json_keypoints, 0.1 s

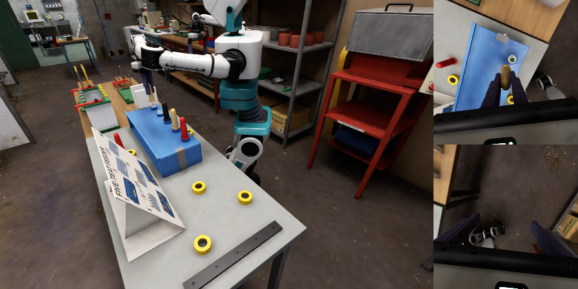R 400 -440 275, 1 0 -100, -50 -87 0, 128. L 521 118 226, 0 0 -100, -25 -97 -1, 22. Base. Camera -103 1140 643, 20 -79 -57, -98 -22 -4
{"right": {"points": [399.2, -440.3, 394.9, 436.6, -376.1, 275.1, 363.0, -504.5, 274.7]}, "left": {"points": [520.4, 117.9, 345.9, 515.4, 98.3, 225.8, 525.9, 138.6, 226.0]}, "base": [0.0, 0.0, 0.000]}

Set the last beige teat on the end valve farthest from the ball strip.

{"right": {"points": [399.4, -439.6, 395.1, 436.7, -375.5, 275.1, 363.0, -503.9, 275.0]}, "left": {"points": [520.7, 119.5, 345.9, 516.1, 100.5, 225.8, 526.1, 139.0, 225.9]}, "base": [0.0, 0.0, 0.001]}
